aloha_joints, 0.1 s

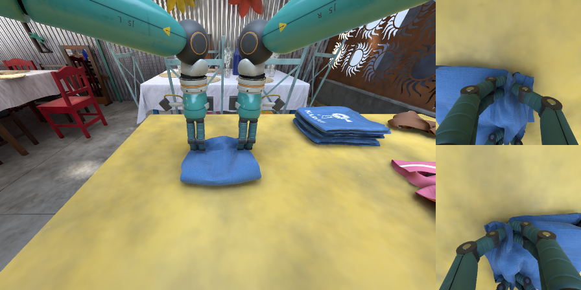R joints 90 30 -93 66 -84 68 53, 538 -71 824, 1 2 -100, -100 0 -1, 5, tips 0 -11 144, 12 9 147, -12 12 145. L joints 86 27 -85 63 -91 74 53, 535 52 824, 0 0 -100, 100 0 0, 5, tips 0 12 143, 12 -9 146, -12 -12 145. Torso joints 484. Base. Head 0 35. Camera 195 0 1058, 82 0 -57, 0 -100 0
[1.505, 0.466, -1.485, 1.098, -1.585, 1.289, 0.933, 0.04, 0.000, 0.012, 0.143, 0.012, -0.009, 0.146, -0.012, -0.012, 0.145, 1.564, 0.527, -1.622, 1.147, -1.473, 1.183, 0.922, 0.04, 0.000, -0.011, 0.144, 0.012, 0.009, 0.147, -0.012, 0.012, 0.145, 0.484, 0.000, 0.000, 0.000, 0.000, 0.609]

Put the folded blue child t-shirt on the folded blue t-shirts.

[1.506, 0.470, -1.486, 1.106, -1.585, 1.291, 0.937, 0.00, 0.000, -0.008, 0.132, 0.012, 0.009, 0.137, -0.012, 0.003, 0.138, 1.568, 0.528, -1.622, 1.150, -1.472, 1.186, 0.924, 0.00, 0.000, 0.011, 0.132, 0.012, -0.010, 0.137, -0.012, -0.004, 0.138, 0.484, 0.000, 0.000, 0.000, 0.000, 0.609]
